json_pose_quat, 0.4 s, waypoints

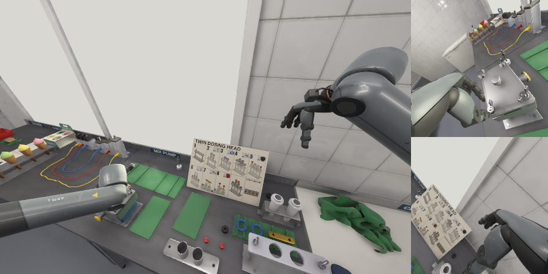R 531 -276 482, 0 0 -100, 100 0 0, 96, tips 17 -13 122, 29 106 123, 6 107 125, -18 107 121. L 450 413 173, 0 0 -100, -7 -100 0, 11, tips 16 -27 124, 25 -66 125, 6 -44 75, -13 -40 66. Base. Camera 140 3 718, 83 3 -55, 4 -100 0
{"right": {"position": [0.531, -0.276, 0.482], "rotation": [0.000, -0.707, -0.707, 0.000], "gripper": 0.096, "thumb": [0.017, -0.013, 0.122], "index": [0.029, 0.106, 0.123], "middle": [0.006, 0.107, 0.125], "ring": [-0.018, 0.107, 0.121]}, "left": {"position": [0.450, 0.413, 0.173], "rotation": [0.001, 0.999, -0.033, -0.001], "gripper": 0.011, "thumb": [0.016, -0.027, 0.124], "index": [0.025, -0.066, 0.125], "middle": [0.006, -0.044, 0.075], "ring": [-0.013, -0.040, 0.066]}, "base": [0.000, 0.000, 0.000]}

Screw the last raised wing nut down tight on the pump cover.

{"left": {"position": [0.449, 0.414, 0.163], "rotation": [0.001, 0.989, 0.147, -0.005], "thumb": [0.016, -0.028, 0.124]}}
